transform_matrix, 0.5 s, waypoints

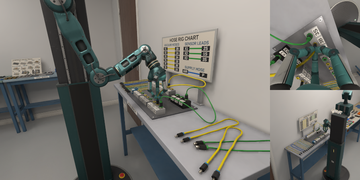R 155 394 969, 0 2 -100, -87 -50 -1, 2, tips 0 -11 151, 7 4 150, -8 4 150. Base. Camera 778 65 1230, -91 30 -30, 33 94 -6
matrix: 0.499 -0.867 0.002 0.155 -0.866 -0.499 0.019 0.394 -0.015 -0.011 -1.000 0.969; gripper: 0.002; thumb: 0.000 -0.011 0.151; index: 0.007 0.004 0.150; middle: -0.008 0.004 0.150
base: 0.000 0.000 0.000

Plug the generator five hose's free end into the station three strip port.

matrix: 0.499 -0.867 0.001 0.154 -0.866 -0.498 0.050 0.378 -0.043 -0.026 -0.999 0.997; gripper: 0.021; thumb: 0.000 -0.018 0.152; index: 0.016 0.009 0.152; middle: -0.016 0.009 0.153
